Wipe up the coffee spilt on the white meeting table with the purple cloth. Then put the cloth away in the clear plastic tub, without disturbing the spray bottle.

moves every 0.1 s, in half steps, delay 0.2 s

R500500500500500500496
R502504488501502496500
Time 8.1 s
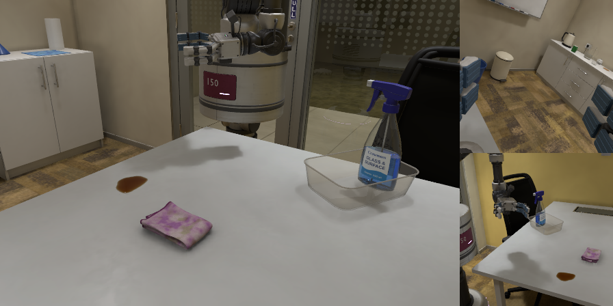C523 R466534499403507476475483595120e527447522

R502512473501508490490
R503520450500512482500
R505530429502516473488
R507534414506514465500
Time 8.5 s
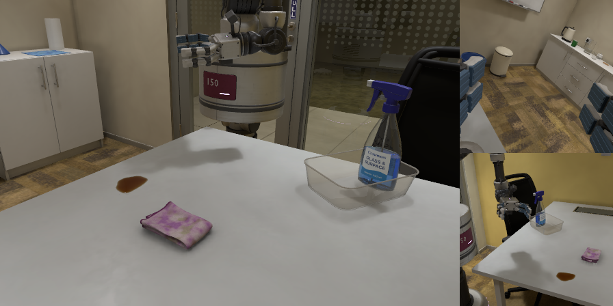C523 R467536494403514481479484596109e525447522

R508536410507510464487
R508538407508504462500
R508540407509500461486
R509538406511494462500
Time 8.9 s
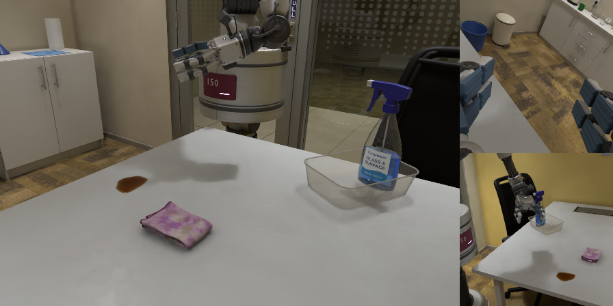C523 R468543476408538491484484597093e521447521

R510538404511490462485
R509542406510484464500
R507542404508480465483
R508544407507476467500
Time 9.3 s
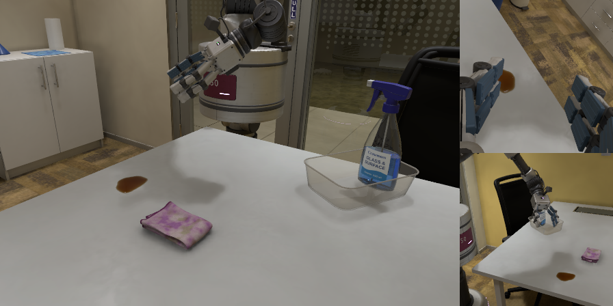C523 R470552456422561490474482595075e516452518

R508546407506474471482
R508548410505470473500
R507550411502468476500
R505552413501464477500
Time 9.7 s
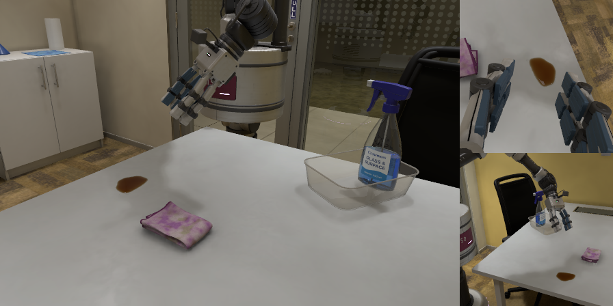C523 R472561437439577482454484587054e510460513

R505556416500464482500
R506558419497462485500
R506560421495462488500
R505562426492460491500
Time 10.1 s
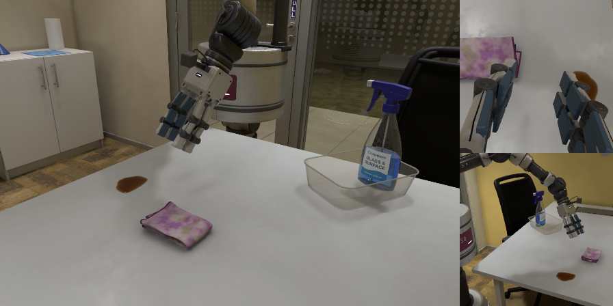C523 R473571419456584469432492573054e505473508

R502564429491460495500
R503562437490464499500
R501558449489470501500
R502548463492476501500
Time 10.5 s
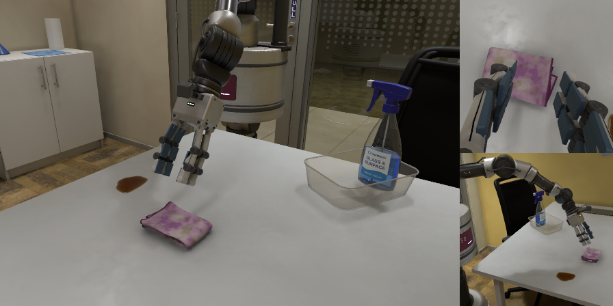C523 R474583404470584454415498552054e500490505

R501538474493482502500
R500524484494488500500
hold
hold
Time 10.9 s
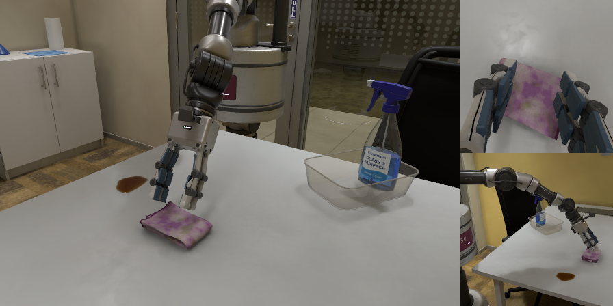C523 R474591397476581446409500540054e498501504

hold
hold
hold
hold
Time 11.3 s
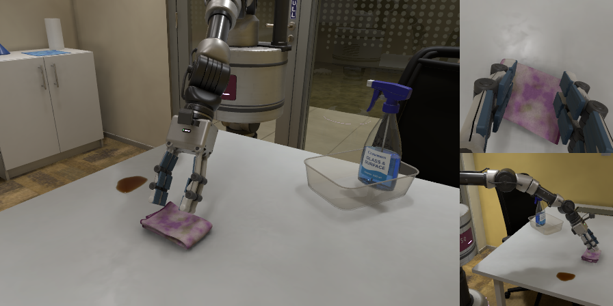C523 R474591397477581446408500540054e498501504

R500504500
R500508500
R502512501
R502512501
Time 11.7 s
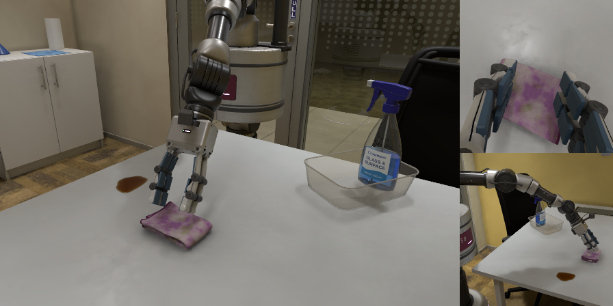C523 R474592397477581446408500540054e498502504

R500512500
R500512500
R500512500
R500512500
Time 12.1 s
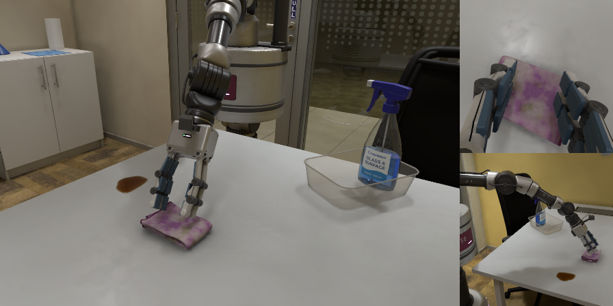C523 R474595397477581446408500540054e498505504

R500512500
R500512500
R500512500
R500512500
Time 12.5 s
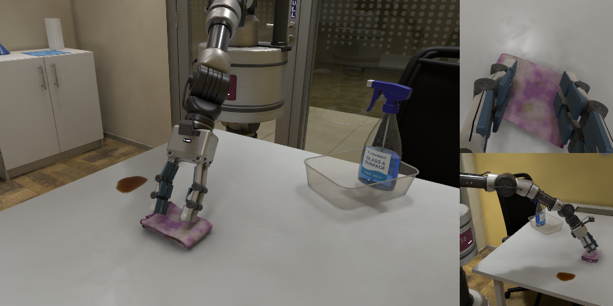C523 R475597397477581446408500540054e498508505

R500510500
R500512500
R500512500
R500514500
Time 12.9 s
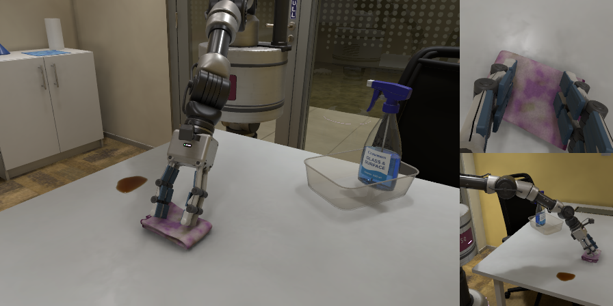C523 R475599397477581446408500540054e498511505

R500516500
R500500500
hold
hold
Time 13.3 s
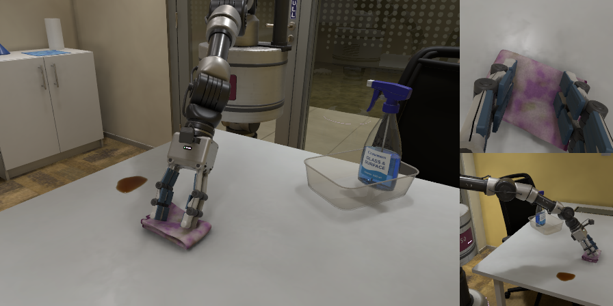C523 R475600397477581446408500540054e498512505

hold
hold
hold
R500504500500500500491
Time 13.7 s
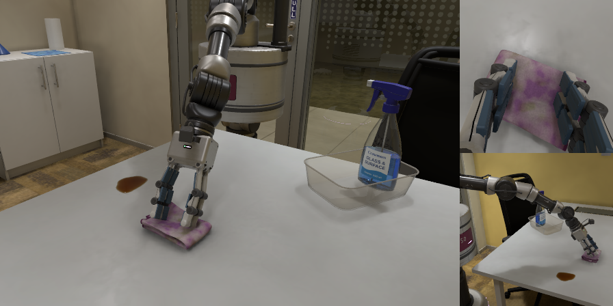C523 R475600397477581446408500540054e498512505

R500506500500500500490
R499508502500500500490
R500508503500500500490
R500508503500500500490
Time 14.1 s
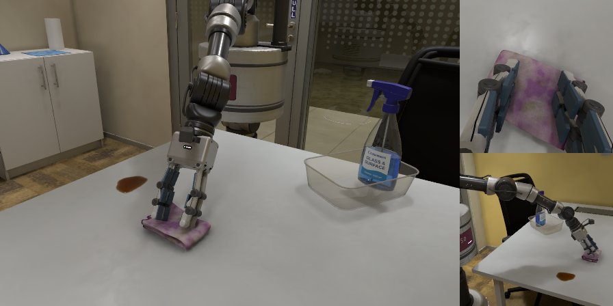C523 R475600397477580445408500540043e498512505

R502510501502500501490
R499510502502500501490
R500508503501500498490
R499508502501502498490
